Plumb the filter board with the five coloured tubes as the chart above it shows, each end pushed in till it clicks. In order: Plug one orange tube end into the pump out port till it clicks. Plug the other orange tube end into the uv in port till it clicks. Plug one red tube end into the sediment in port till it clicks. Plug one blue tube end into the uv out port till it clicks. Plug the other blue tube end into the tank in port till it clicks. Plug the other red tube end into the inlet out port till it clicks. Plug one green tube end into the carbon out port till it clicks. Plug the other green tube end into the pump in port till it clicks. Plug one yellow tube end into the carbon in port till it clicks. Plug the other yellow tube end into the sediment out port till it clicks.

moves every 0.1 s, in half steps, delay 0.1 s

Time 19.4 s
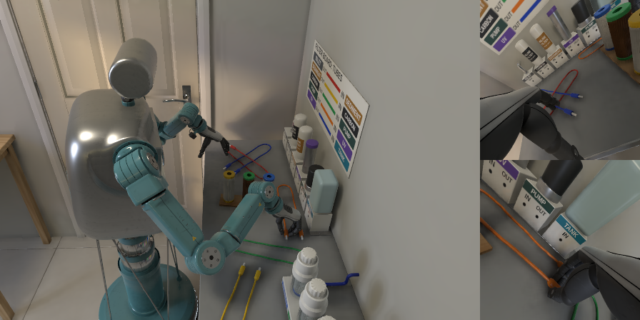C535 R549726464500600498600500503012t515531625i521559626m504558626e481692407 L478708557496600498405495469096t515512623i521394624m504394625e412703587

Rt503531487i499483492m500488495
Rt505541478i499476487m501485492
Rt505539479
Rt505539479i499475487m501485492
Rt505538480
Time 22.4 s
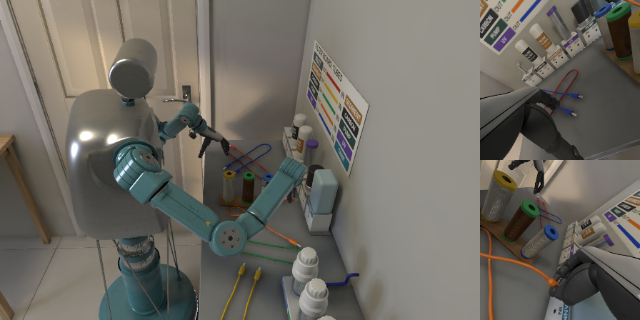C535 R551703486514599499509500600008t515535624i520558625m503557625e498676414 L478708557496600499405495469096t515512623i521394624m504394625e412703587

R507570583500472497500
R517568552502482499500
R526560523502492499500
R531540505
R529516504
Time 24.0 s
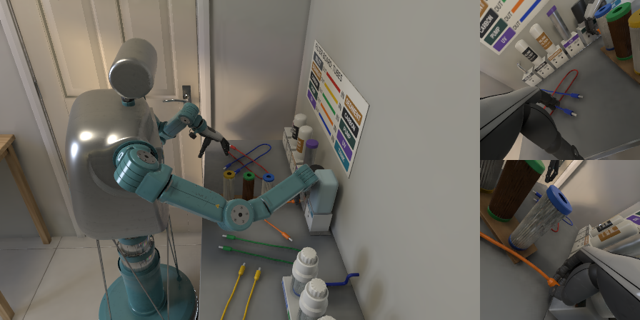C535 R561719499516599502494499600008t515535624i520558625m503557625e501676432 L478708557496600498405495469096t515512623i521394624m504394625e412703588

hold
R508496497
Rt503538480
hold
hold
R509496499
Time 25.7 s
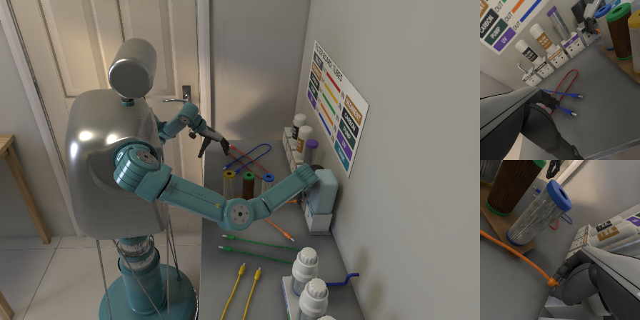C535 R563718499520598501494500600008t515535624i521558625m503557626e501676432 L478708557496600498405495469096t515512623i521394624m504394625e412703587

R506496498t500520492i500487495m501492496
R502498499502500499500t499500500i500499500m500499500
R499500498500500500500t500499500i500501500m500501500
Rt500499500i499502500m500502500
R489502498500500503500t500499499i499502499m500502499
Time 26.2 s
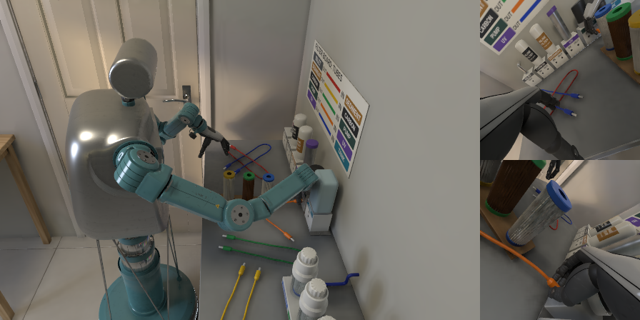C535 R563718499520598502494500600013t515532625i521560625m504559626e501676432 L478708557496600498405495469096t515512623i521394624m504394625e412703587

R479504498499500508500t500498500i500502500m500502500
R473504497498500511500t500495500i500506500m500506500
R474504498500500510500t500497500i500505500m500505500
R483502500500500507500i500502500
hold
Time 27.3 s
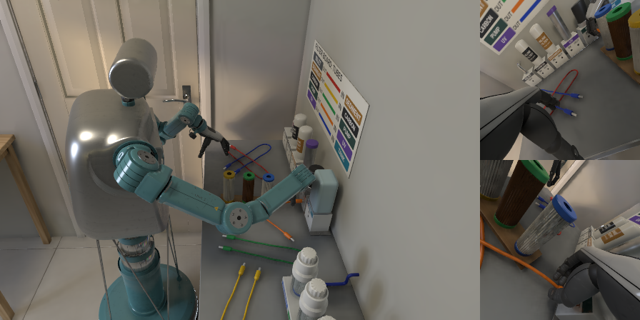C535 R557719498513599501494500600014t515532624i521562625m504560625e500677430 L478708557496600498405495469096t515512623i521394624m504394625e412703587

Ri500496500m500499500
Rt500504500i500496500m500501500
Rt500504500i500495500
Rt500505500i500495500
Rt500505500i500495500
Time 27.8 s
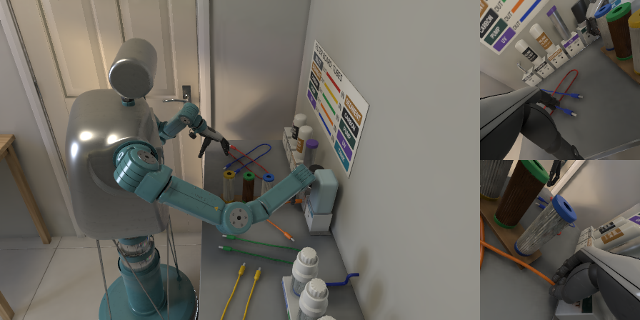C535 R557719498513599501494500600006t515537625i521555626m504560625e500677430 L478708557496600498405495469096t515512623i521394624m504394625e412703587

Rt500506500i500494500
Ri500493499
Rt500510497m500498499
Rt501523491i499486494m500493497
Rt503533485i498479490m500490496
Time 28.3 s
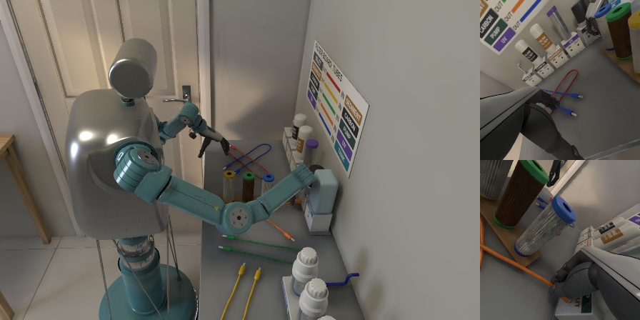C535 R557719498513599501494500600005t516537626i521553627m504560625e500677430 L478708557496600498405495469096t515512623i521394624m504394625e412703587

Rt502534484i497478489
Ri497478490
R504500499t503536483i497476489m501491496
R509498499
R513496498
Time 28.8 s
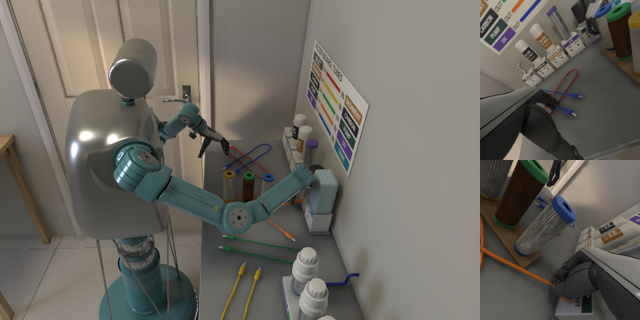C535 R557719498513599501494500600003t517537626i522553626m504558625e500677430 L478708557496600498405495469096t515512623i521394624m504394625e412703588

R518494497
R522494497m500491496
R524494496
R524494496
R525494497
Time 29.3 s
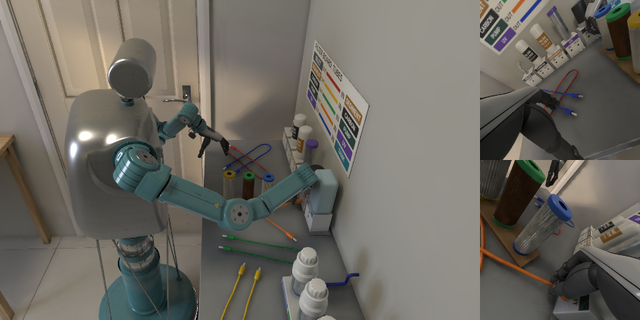C535 R558718498511599501493500600003t517538626i523553626m504557624e502675433 L478708557496600498405496469096t515512623i521394624m504394625e412703587

hold
hold
hold
R527496496
R531496495
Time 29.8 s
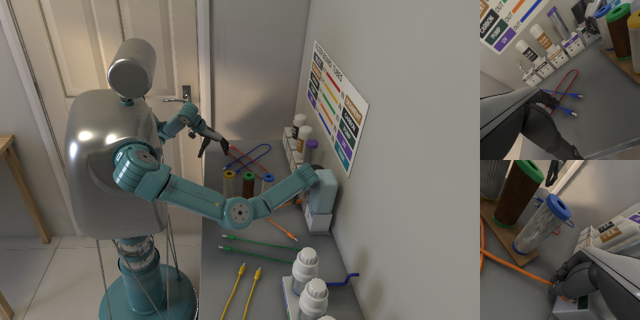C535 R559718498511599501493500600003t518538626i523553626m504557624e502675433 L478708557496600498405496469096t515512623i521394624m504394625e412703587

R534496496
R535496495
R534498496
R534500496
hold
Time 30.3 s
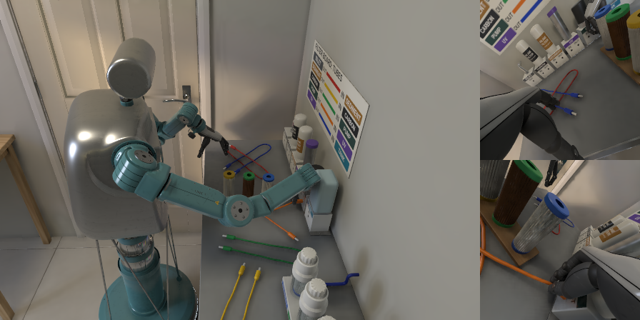C535 R559718498510599501492500600003t518538626i524553627m504558625e502674434 L477708557496600498405496469096t515512623i521394624m504394625e412703587

hold
R528498495
R526496492
hold
R521502492
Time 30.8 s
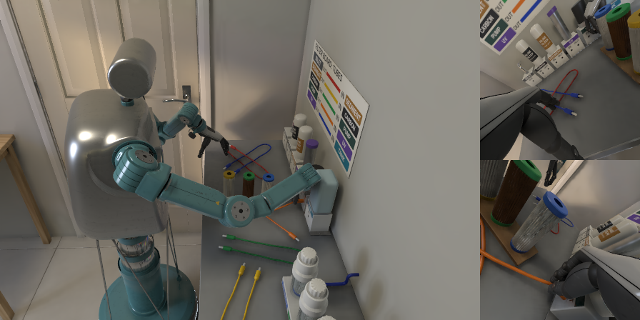C535 R560717498511599501493500600003t518538626i524553627m504558625e502674434 L478708557496600498405496469096t515512623i521394624m504394625e412703588

R520504493
hold
R521506495
R520506498
hold
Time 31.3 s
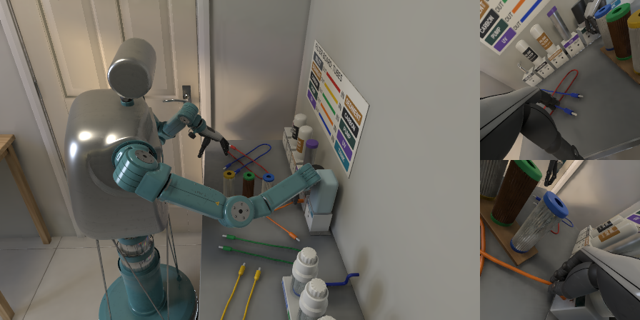C535 R560718498511599501493500600003t518538626i524553627m504558625e502674434 L477708557496600498405496469096t515512623i521394624m504394625e412703587

R520504498
R519502499
R520500501
R520500498
R520498498
R521496495
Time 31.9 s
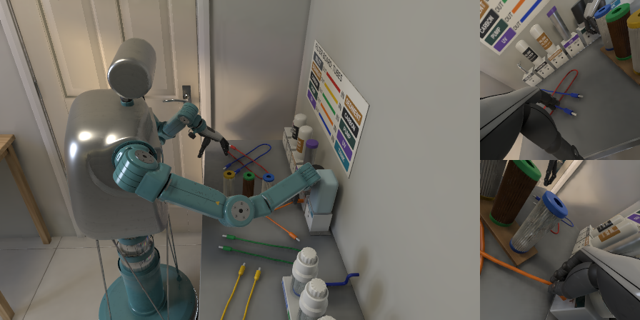C535 R560718498511599501493500600003t518538626i524553627m504558625e502674434 L478708557496600498405496469096t515512623i521394624m504394625e412703587

hold
R521500495
R521502495
hold
hold
R503504498t501532485i496479490m500492496
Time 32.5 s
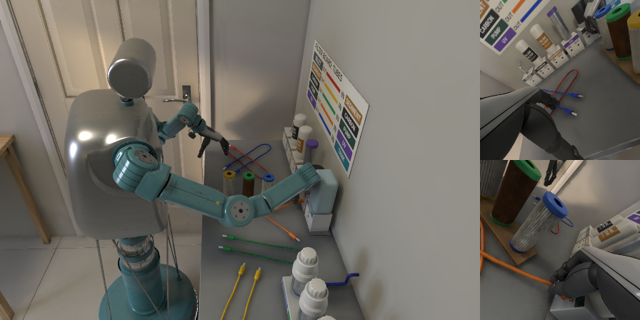C535 R560717498511599501493500600003t518538626i524553627m504558625e502674434 L477708557496600498405496469096t515512623i521394624m504394625e412703588

R488506501t499515493i497493496m500499499
R488506501500502497500t498495498i499509499m500507500
R497500500t499488499i500514499m500510501
R504474499t499486499i500515499m501509501
R510440498t500490500i500509500m500505501
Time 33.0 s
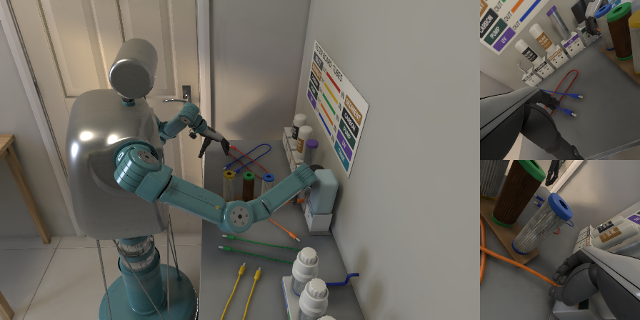C535 R559718498513599501494500600018t515531624i521563625m504566625e501677431 L478708557496600498405495469096t515512623i521394624m504394625e412703587

R507406495t500497500i500502500m500501500
R499382496
R488372496
R476374497e520450486
R454390498
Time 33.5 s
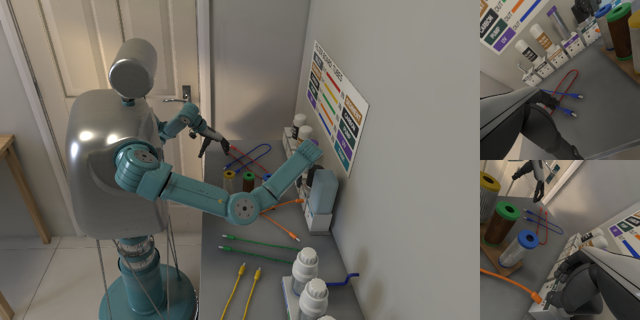C535 R558690497513599501494500600028t515525624i521568625m504568625e505667430 L478708557496600498405495469096t515512623i521394624m504394625e412703587

R439410496
R441436495
R453458496
R473480499
R490492500
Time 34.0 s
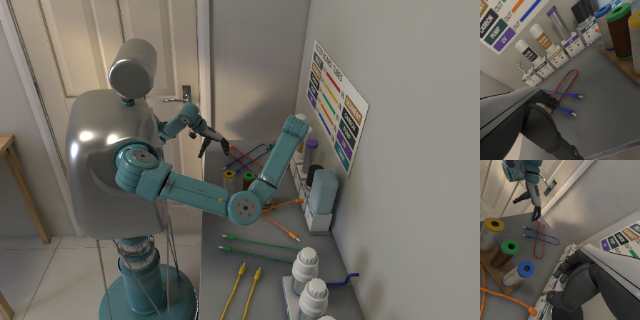C535 R545672496513599501494500600028t515525624i521568625m504568625e507662425 L478708557496600498405495469096t515512623i521394624m504394625e412703587

hold
hold
hold
L518480490501504494500t500495501i500505501m500506500
L537456479504508488500t500489501i500511501m500511500
L558434467506512481500t500489501i500513501m500512500
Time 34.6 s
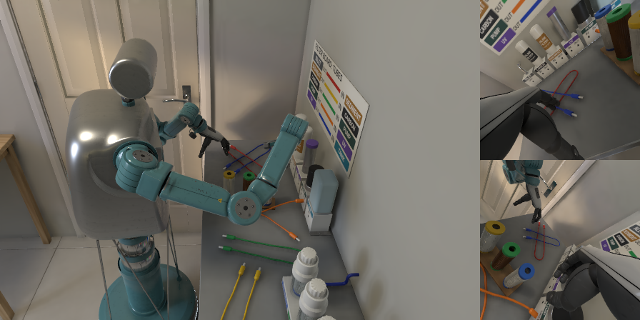C535 R544671496513599501494500600028t515525624i521568625m504568625e507662425 L479707557497600499405497470096t515511623i521396625m504395625e414703587

L570420461507514475500t500488500i500512500m500512500
L578412458506516474500t500488500i500511500m500512500
L579410457505516472500t500488500i500511500m500512500
L581414455505516472500t500488500i500511500m500512500
L583418454504518471500t500489500i500511500m500512500
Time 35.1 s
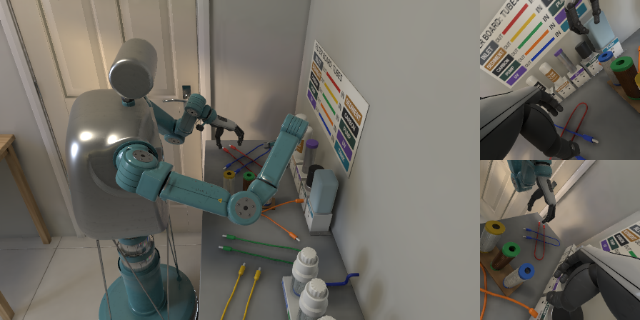C535 R545671496513599501494500600028t515525624i521568625m504568625e507662425 L498686547518598503403518483061t515491624i521416626m504415625e436696581

L586426452503518469500t500490500i500512500m500512500
L590432451501518467500t500491500i500506500m500505500e544458496
L589438453501518467500t500497500i500505500m500505500e537456508
L584444456500518468500t500497500e531462505
L570456463499516474500t500497499i500504499e524466510
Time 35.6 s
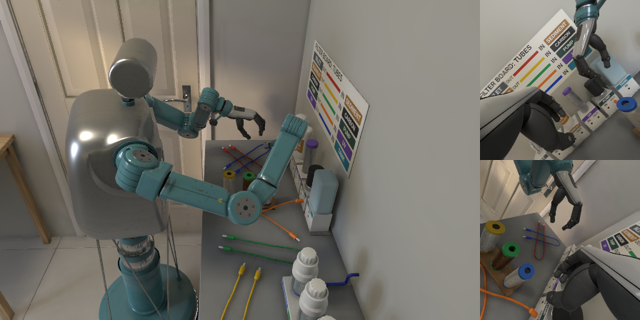C535 R545671496513599501494500600028t515525624i521568625m504568625e507661425 L521667534544590501410544498033t515477625i521430626m504429625e451685578

L554466472498512480500t501483496i500512497m500506498e517470510
L530482487t500498500i500501500m500501500e507484507
Lt501491498i500505499m500504499
L500500500499500498500t499507502i500494501m500498501
hold
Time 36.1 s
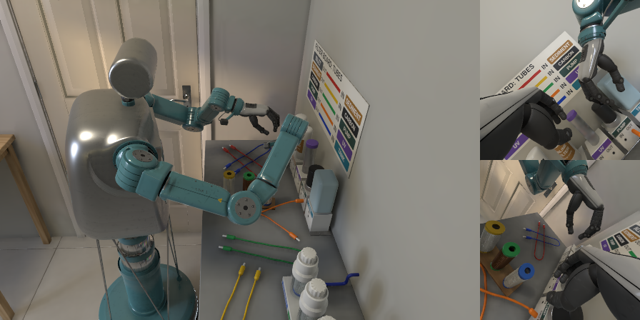C535 R545671496513599501494500600028t515525624i521568625m504568625e507661425 L533659528556583497417556506018t516469623i521437625m504434625e456679579

hold
B501504500
Lm500499500 B504515500
B508531501
B512544502
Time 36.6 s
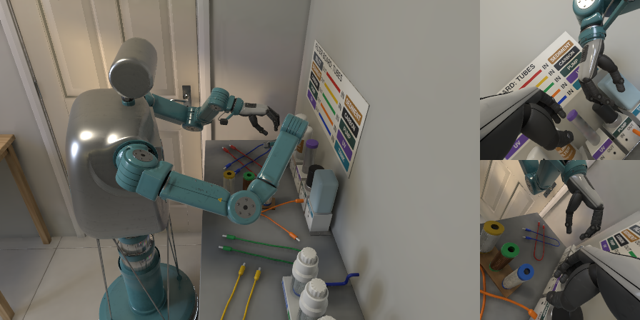C535 R544671498513599501494499600028t515525624i521568625m504568625e507661427 L533659529556583497418556506027t515474625i521433625m504433625e455679582

B514550502
B513549502
B511542501
B508529501
B503512500
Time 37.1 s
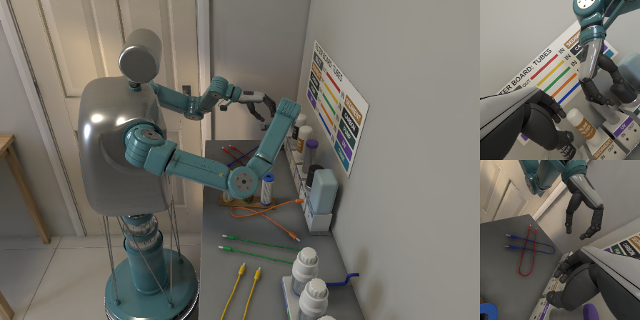C535 R543671528513599501493500600028t515525624i521568625m504568625e506661457 L531659559556583497418556505027t515475625i521433625m504432625e453679611

hold
hold
hold
hold
R500500503
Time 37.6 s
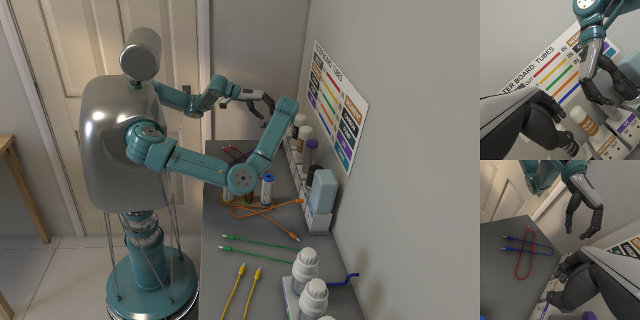C535 R543671528513599501493500600028t515525624i521568625m504568625e506661456 L531659560556583497417556505027t515475625i521433625m504432625e453679610

hold
hold
hold
hold
hold
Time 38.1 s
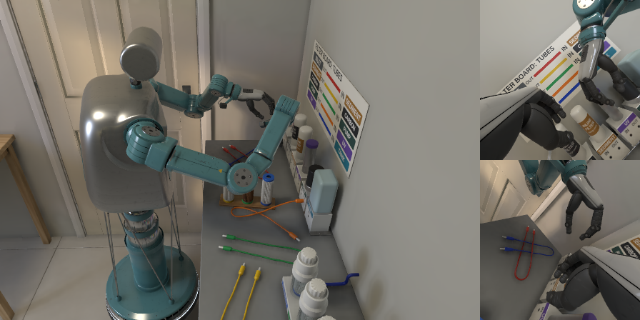C535 R543671529513599501493500600028t515525624i521568625m504568625e506661457 L531659560556583497417556505027t515475625i521433625m504432625e453679611

R506514474500510500500
R513530445500522503500
R519548411501532504500
R522558395501540504500
R525562385501544504500
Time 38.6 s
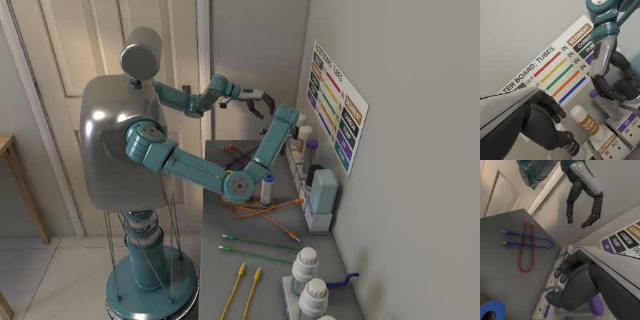C535 R546679515511599499511499599028t515525624i521568625m504568625e500667443 L531659560556583497417556505027t515475625i521433625m504432625e453679611

R523562384501544504500
R523564384501544504500
R523564384501544504500
R526564384501544504500
R525562385502544503500
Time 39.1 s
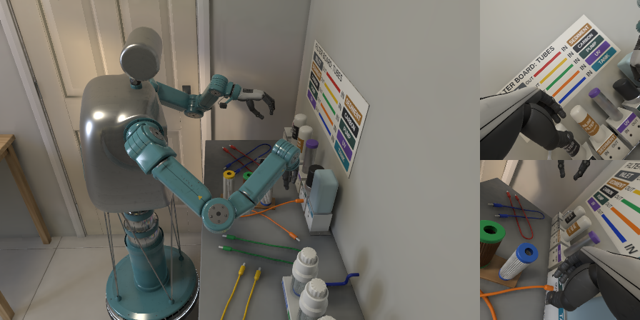C535 R551695485506600497549500587028t515525624i521568625m504568625e485672421 L531659560556583497417556505027t515475625i521433625m504432625e453679611

R524558391502542503500
R522552402502538503500
R516540425501528502500
R509528447501520502500
R505516472
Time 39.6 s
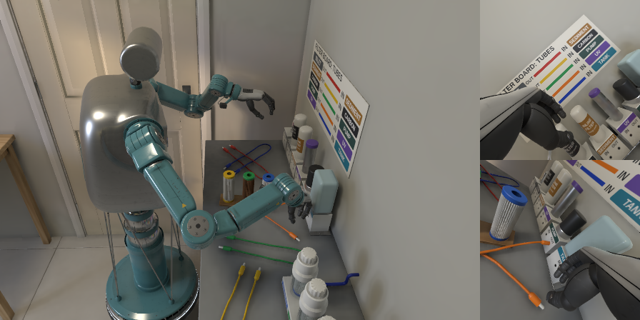C535 R556707462503600498573500569028t515525624i521568625m504568625e476671412 L531659560556583497417556505027t515475625i521433625m504432625e453679611

R504506488500504500500
R502502499
hold
hold
hold
R493524507
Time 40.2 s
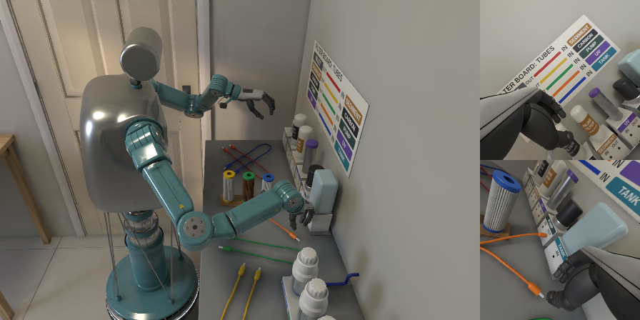C535 R557710458502600498576500565028t515525624i521568625m504568625e475671411 L531659560556583497417556505027t515475625i521433625m504432625e453679611

R487550516
R487564516
R492562513500498500500
R495552506
R497538502
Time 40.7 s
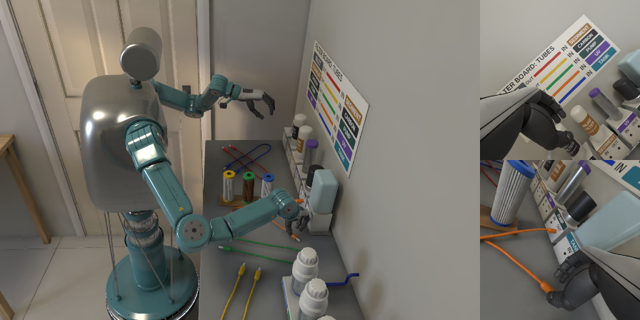C535 R555721461502600498576500565028t515525624i521568625m504568625e473676413 L531659560556583497417556505027t515475625i521433625m504432625e453679611

R498520501
hold
hold
Rt500503500i500498500m500497500
Rt500505500i500496500m500495500
Rm500495500
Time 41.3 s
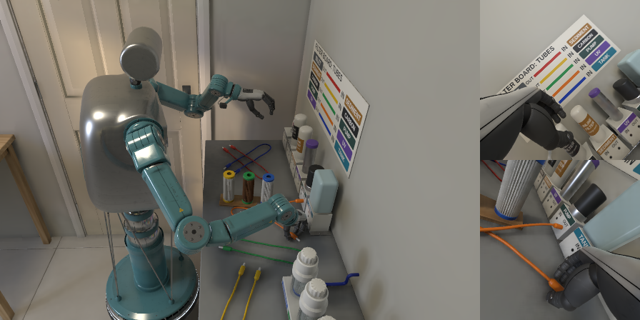C535 R554726461502600498576500566025t515526624i521567625m504567625e472678413 L531659560556583497417556505027t515475625i521433625m504432625e453679611

Rt500505500i500496500m500495500
Rt500504500i500496500m500495500
Rt500504500i500496500m500495500
Rt500505500i500495500m500495500
Rt500505500i500495500m500497500
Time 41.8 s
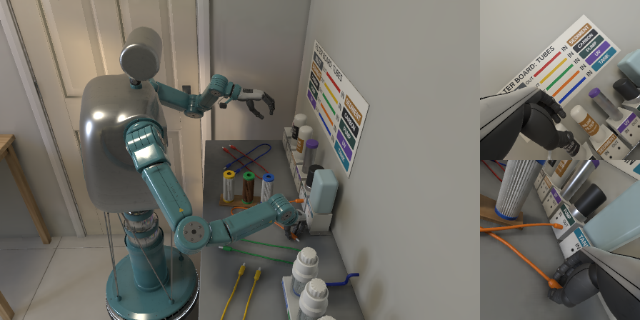C535 R554726461502600498576500566014t515531625i521561625m504559626e472677413 L531659560556583497417556505027t515475625i521433625m504432625e453679611

Rt500501500i500495500m500500499
Rt501510497i500496498m500496498
Rt503525490i499487494m501491496
Rt505538481i498478489m501487494
Rt505539479i498476488m501486493
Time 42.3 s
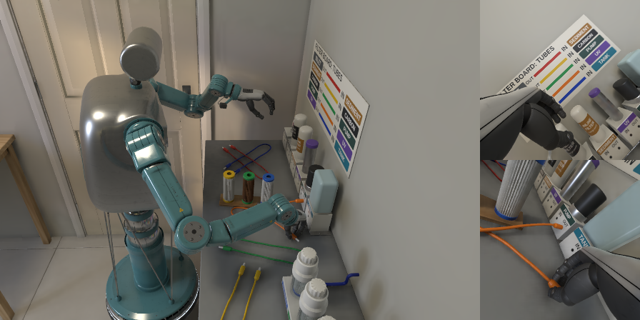C535 R554726461502600498575500566009t515534624i522558625m504558625e472678413 L531659560556583497417556505027t515475625i521433625m504432625e453679611

Rt505538480m501485493
Ri497476488
hold
hold
R500484500
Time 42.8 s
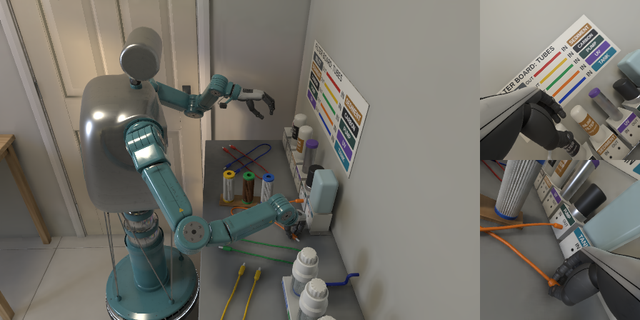C535 R554726461502600498576500566008t516535624i522558625m506558625e472677413 L531659560556583497417556505027t515475625i521433625m504432625e453679611

R500462503501498502500
R498434504500488500500
R494416509500476500500
R487402519500464500500
R479396532501458502500
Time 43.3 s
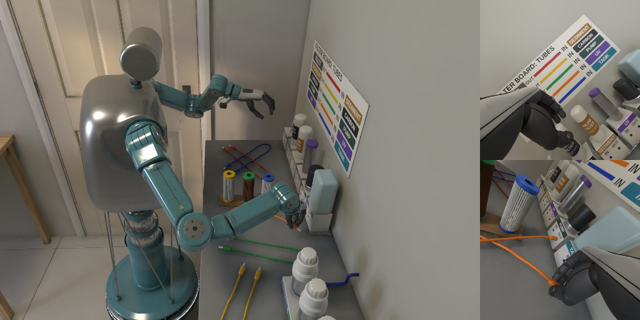C535 R553712463502600498567500574008t516535624i522558625m506558626e474673412 L531659560556583497417556505027t515475625i521433625m504432625e453679611

R470394541501462502500
R466396548500468500500
R463400555500472500500
R464408564501474502500
R467422579501476502500
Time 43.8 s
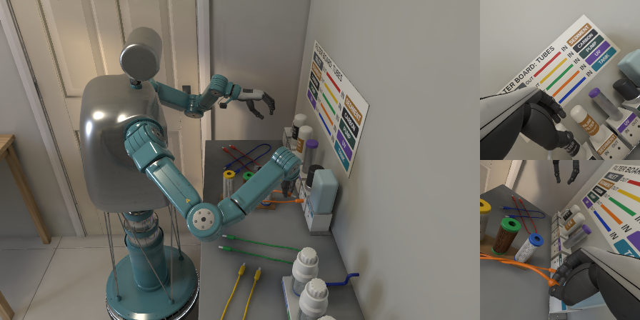C535 R544682477503600499540500592008t516535624i522558625m506558626e485665416 L531659560556583497417556505027t515475625i521433625m504432625e453679611

R472436593501476502500
R478452605500478500500m499484492
R483466612500480500500
R488486616501480502500
R491504613501478502500
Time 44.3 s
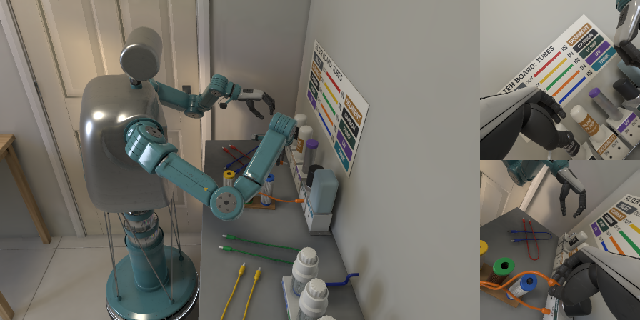C535 R539671504502600499521500598008t516535624i522558625m507558626e499664435 L531659560556583497417556505027t515475625i521433625m504432625e453679611

R500542598500480500500
R508576578502482499500
R514600561503484500500
R518606553503484500500
R518608551500486500500t506537480m498483491
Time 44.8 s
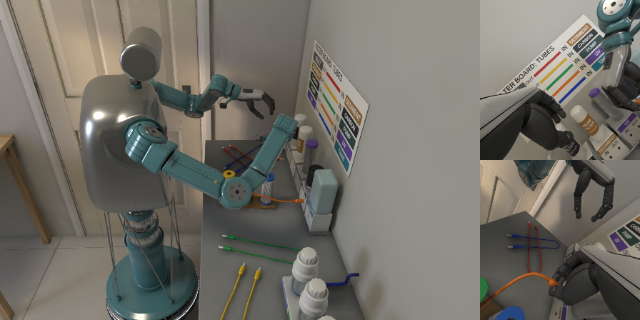C535 R541687523502600500505500600008t516535624i522558625m507558626e501669448 L531659560556583497417556505027t515475625i521433625m504432625e453679611

R519606548500486500500
R523600543502488499500
R528592537502490499500t506538480m495482490
R542570525499494498500
R550544512
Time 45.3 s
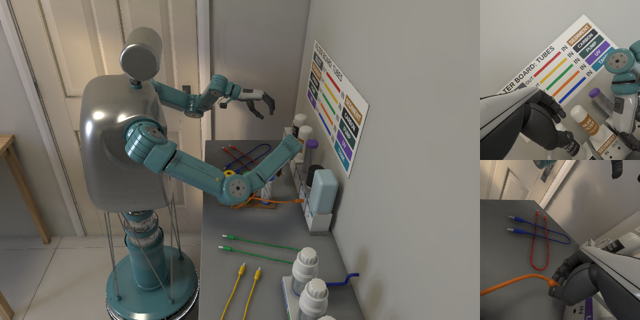C535 R547713534501600500494500600008t515534624i522557625m506557625e500676461 L531659560556583497417556505027t515475625i521433625m504432625e453679611

R545522505m500485492
R534508503
R521500502
hold
R503500500
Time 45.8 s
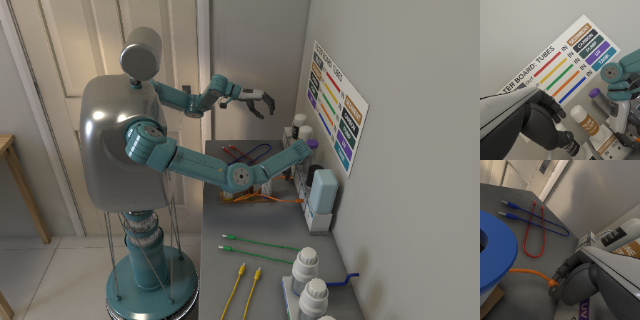C535 R556718535502600500494500600008t516534624i521557625m504557625e502672471 L531659560556583497417556505027t515475625i521433625m504432625e453679611

hold
hold
hold
R506500498500500497500
R510500498501500494500
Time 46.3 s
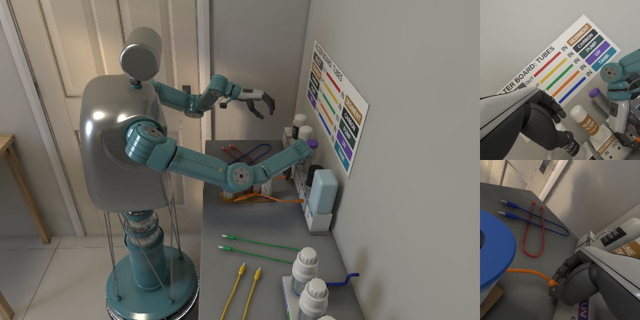C535 R556718535503600500494500600008t516534624i521557625m504557625e502672471 L531659560556583497417556505027t515475625i521433625m504432625e453679611

R514498500501500494500
R513500501
R511500502
R512500499
hold
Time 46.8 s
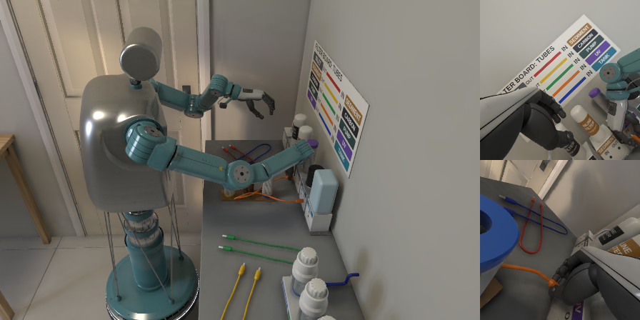C535 R559718535505600500493500600008t516534624i521557625m504557625e502671472 L531659560556583497417556505027t515475625i521433625m504432625e453679611

hold
hold
R510500498
R515500497500502497500
R518500497501502494500
R519500496500502493500
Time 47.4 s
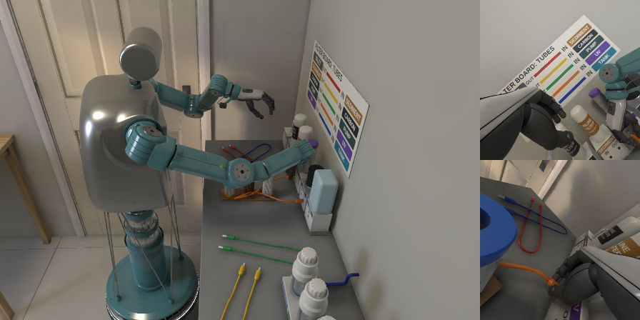C535 R560717535506600501493500600008t517534624i522557625m504557625e503669474 L531659560556583497418556505027t515475625i521433625m504432625e453679611

R512500496500502493500
hold
Rt503538480m501486493
hold
hold
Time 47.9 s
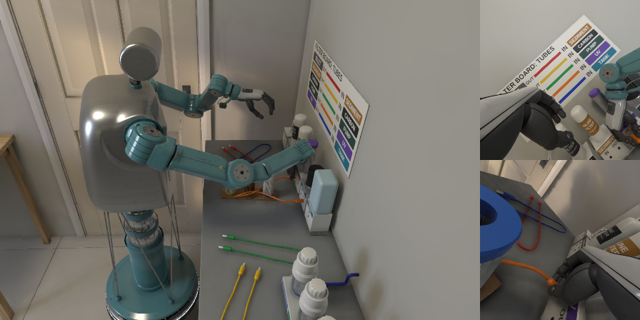C535 R561717535509600501494500600008t518534624i522557625m505557625e503670473 L531659560556583497418556505027t515475625i521433625m504432625e453679611

R504502495500502500500t501521492i499488495m499492496
R498502497498502501500t499500500i500500501m499500500
R498502497498500501500t500499500i500501500m499501500
R496502498t500499500i500501500m500501500
R489504498500500497500t501499499i500502499m500501499
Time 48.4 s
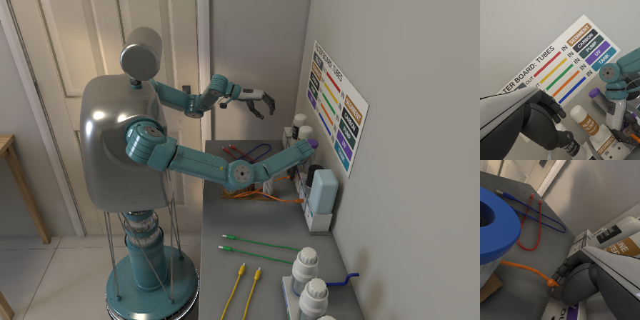C535 R561718535508600500494500600012t517532625i522559626m505559626e503670472 L532659560556583497417556505027t515475625i521433625m504432625e453679611

R479506498501500494500t501498499i500503499m500502499
R472508498501500494500t500496500i500506500m500506500
R472506498501500494500t498496500i499504500
R482504498t498498500m499503500
Rt498500500i499500500
